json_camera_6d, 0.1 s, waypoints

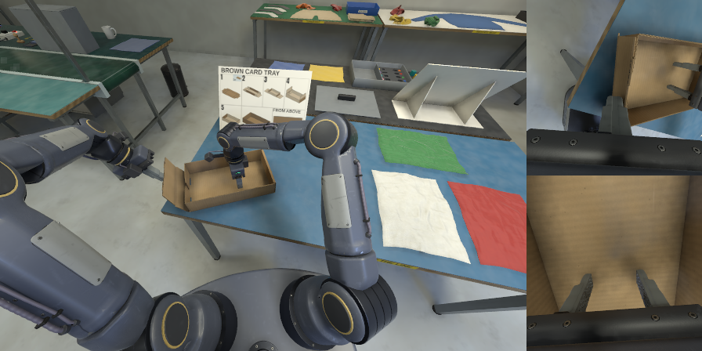R -102 14 767, 0 62 79, -26 -76 60, 60. L -350 5 646, 44 46 77, 86 -46 -21, 0. Base. Camera 625, 0 -62 -78
{"right": {"position": [-0.102, 0.014, 0.767], "rotation": [-0.966, 0.203, -0.161, -0.259, -0.758, 0.598], "gripper": 0.060}, "left": {"position": [-0.350, 0.005, 0.646], "rotation": [-0.263, -0.757, 0.599, 0.861, -0.464, -0.209], "gripper": 0.000}, "base": [0.000, 0.000, 0.000]}

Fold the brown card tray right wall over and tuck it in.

{"right": {"position": [-0.101, 0.020, 0.773], "rotation": [-0.969, 0.190, -0.156, -0.246, -0.758, 0.604], "gripper": 0.061}, "left": {"position": [-0.323, -0.006, 0.645], "rotation": [-0.263, -0.755, 0.601, 0.872, -0.453, -0.187], "gripper": 0.000}, "base": [0.000, 0.000, 0.000]}
